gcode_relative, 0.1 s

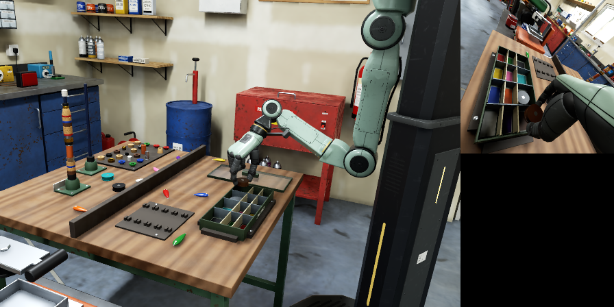R 334 290 69, 1 1 -100, -2 100 1, 24, tips 19 26 149, 20 86 150, 8 53 76, -13 51 67. Base. Camera -627 1018 562, 78 -54 -32, -56 -83 5

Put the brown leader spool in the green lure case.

G91 G1 X0.3 Y-0.1 Z-1.9 A-0.2 B0.0 C-0.1 S9.1
